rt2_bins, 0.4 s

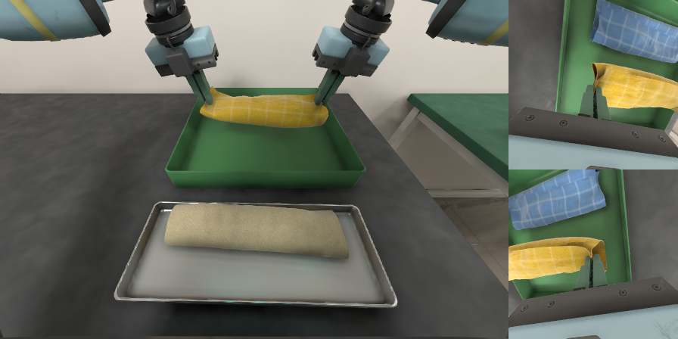R 627 -153 127, 15 17 -97, 3 -98 -17, 3. L 629 111 126, 17 -17 -97, -3 -98 17, 3. Base. Head 0 49. Camera 250 0 311, 66 0 -75, 0 -100 0

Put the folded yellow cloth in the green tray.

0 141 127 103 124 131 128 255 142 127 102 131 132 129 254 128 128 128 128 128
